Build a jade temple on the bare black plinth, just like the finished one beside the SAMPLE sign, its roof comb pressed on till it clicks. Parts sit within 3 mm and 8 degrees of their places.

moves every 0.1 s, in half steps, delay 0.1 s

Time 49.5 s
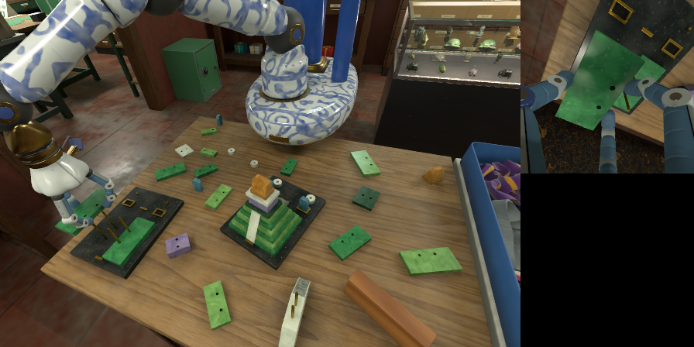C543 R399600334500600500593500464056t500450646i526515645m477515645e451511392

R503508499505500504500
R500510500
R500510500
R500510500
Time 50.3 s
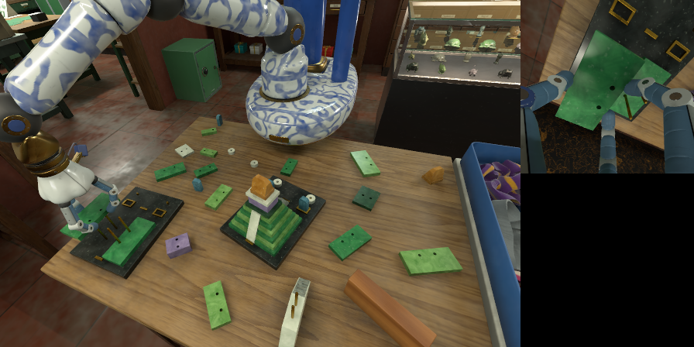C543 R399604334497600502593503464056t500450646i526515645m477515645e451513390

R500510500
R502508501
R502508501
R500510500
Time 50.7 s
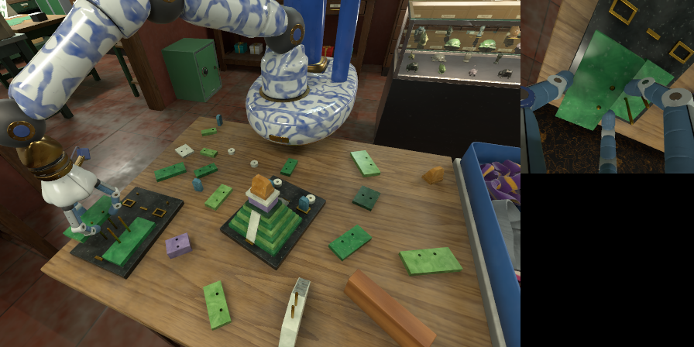C543 R399607334497600502593503464056t500450646i526515645m477515645e451514390

R500510500
R500510500
R500508500
R500508500
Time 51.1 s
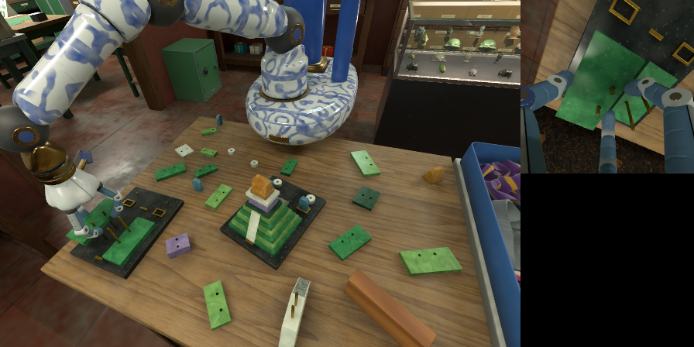C543 R399609334497600502593503464056t500450646i526515645m477515645e451515389

R500508500
R502510501
R502510501
R499510502
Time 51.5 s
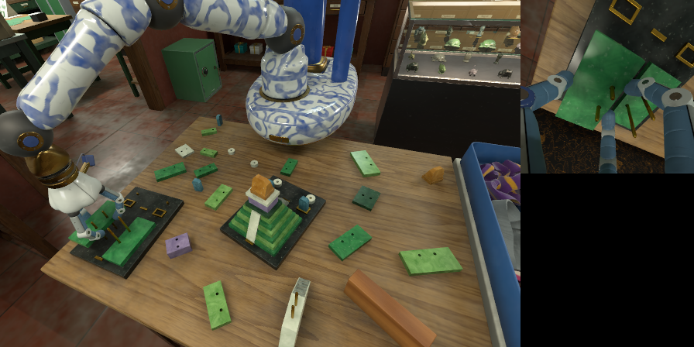C543 R399612334497600502593503464056t500450646i526515645m477515645e450516389

R500508500
R500508500
R500508500
R500510500
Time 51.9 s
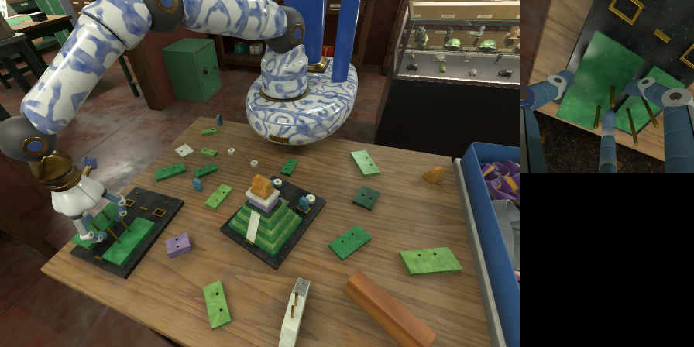C543 R399614334497600502593503464056t500450646i526515645m477515645e450518389

R500510500
R502508501
R502508501
R500510500
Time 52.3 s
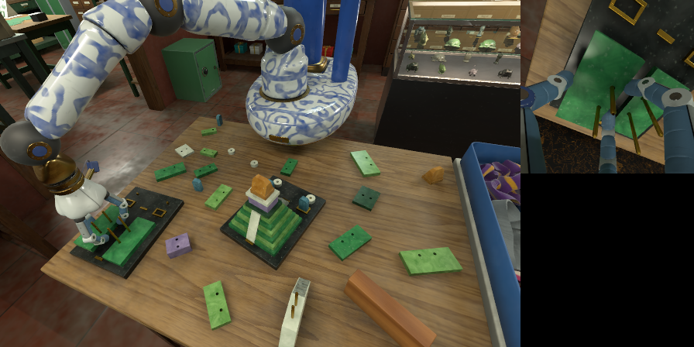C543 R399616334497600502593503464056t500450646i526515645m477515645e450519388

R500510500
R500508500
R500508500
R500508500
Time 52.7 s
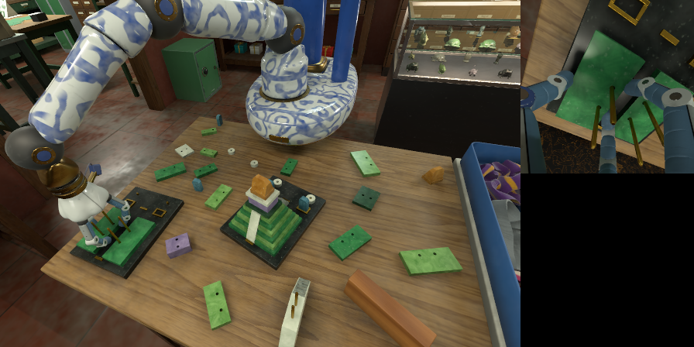C543 R399619334497600502593503464056t500450646i526515645m477515645e449520388

R500510500
R499510502
R499506502
R500498500
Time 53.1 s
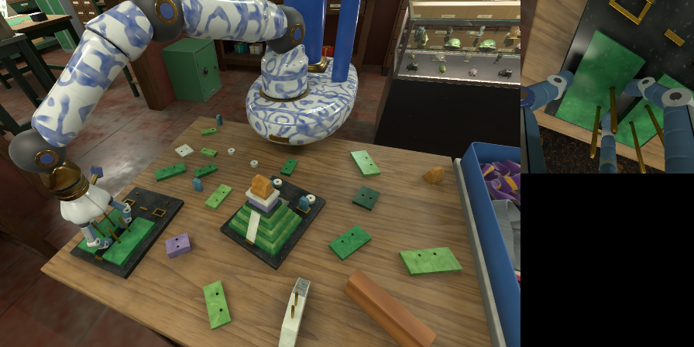C543 R399620334497600502593503464056t500450646i526515645m477515645e449522388

hold
hold
hold
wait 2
R499500502t500517497i498494499m504492498
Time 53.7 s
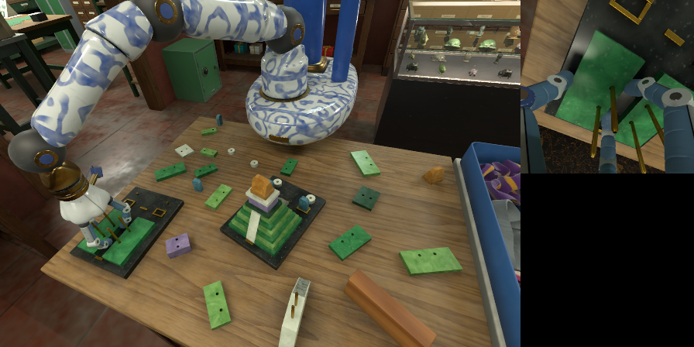C543 R399620334497600502593503464056t500450646i526515645m477515645e449522388

Rt500508499i500496499m501496499
Rt500499500i501500500m499500500
hold
Rt500498500i502500500m498500500
Rt500498500i503501500m497500500
Rt500497500i504502500m495501500
R500500500t500492500i516508501m483507501
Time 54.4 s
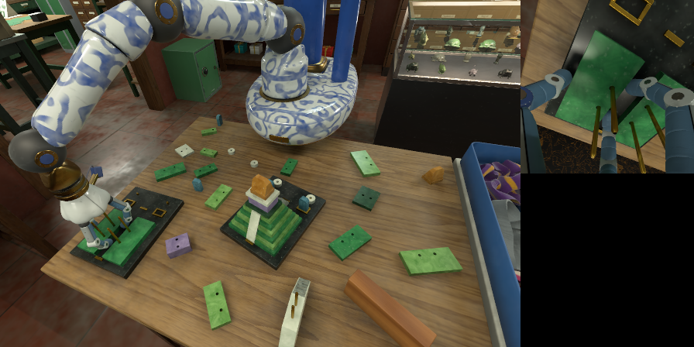C543 R399620334497600502593503464061t500446646i528517645m476517645e449522388

Rt500495500i516508501m475511501
Rt500498500m475512500
Rt500503500m479511499
R503486499t500504500m485508499
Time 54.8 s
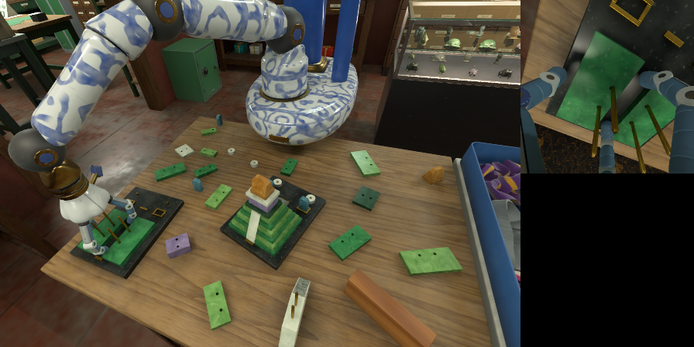C543 R399620334497600502593503464091t500441646i543525646m454526646e449521388

R503462499m493504500
R514430498500502500500t500506500m505499501
R530406497500506500500m507497501
R554396493500510500500t500504500i500500501m507497501
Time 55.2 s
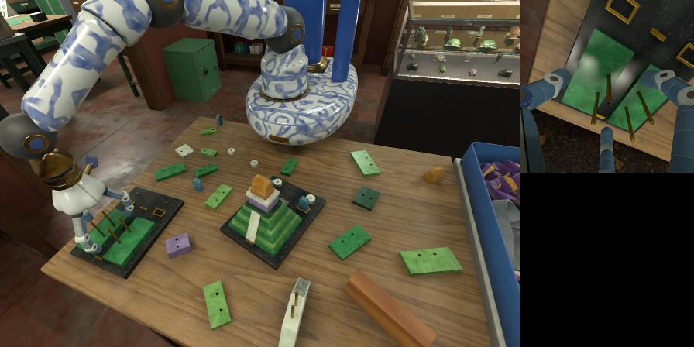C543 R401610334497600501593503463093t500447647i544525646m448530646e450516389

R577400488501514498500m506497500
R596412486501516498500
R609426486501520498500t500501500i497498500m502499500
R616440485501522498500t500506500i492495499m506496500
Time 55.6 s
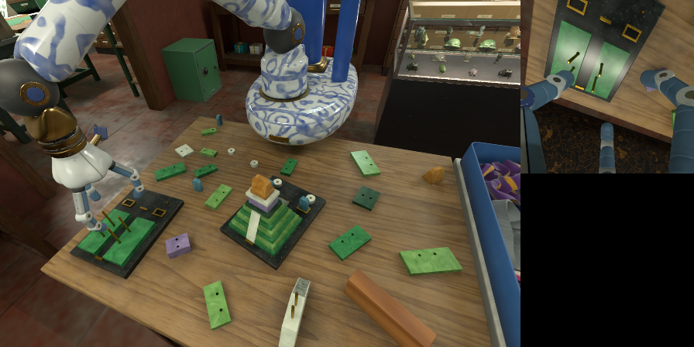C543 R418591332497600501588503453087t500449647i544525647m455526646e461498392

R624450482501522498500t500501500i500500499m502499501
R626460483501522498500t500499500i502501500
R628468484501522498500m499501500
R630476483501524498500
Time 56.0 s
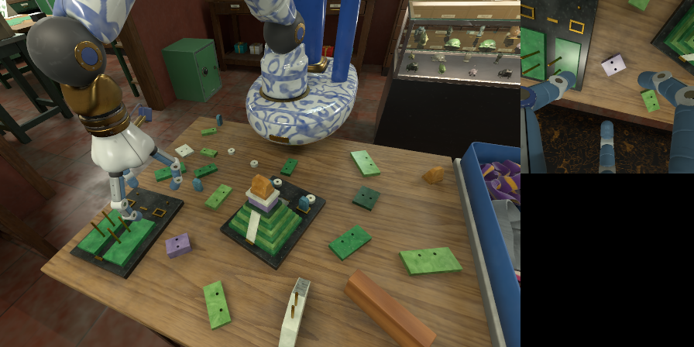C543 R444581328497600501580503440083t500451647i542524646m457525647e475484393

R629480482501524498500i501501500
R631486481499524497500
R630490483499524497500
R633496482501524498500
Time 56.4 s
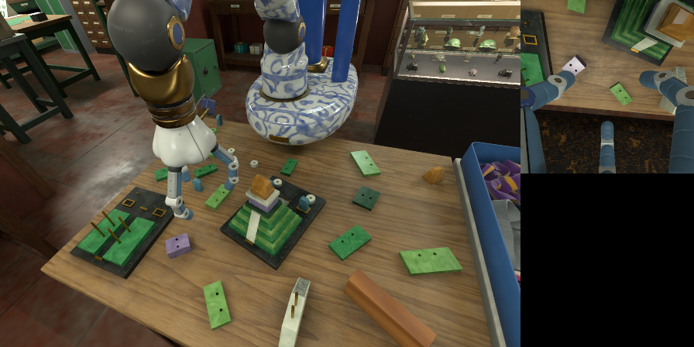C543 R471577324498600501568502427084t500450647i543525647m457525646e488478394

R631500481500522500500
R629504482500522500500
R629506482499524497500
R630512483499524497500
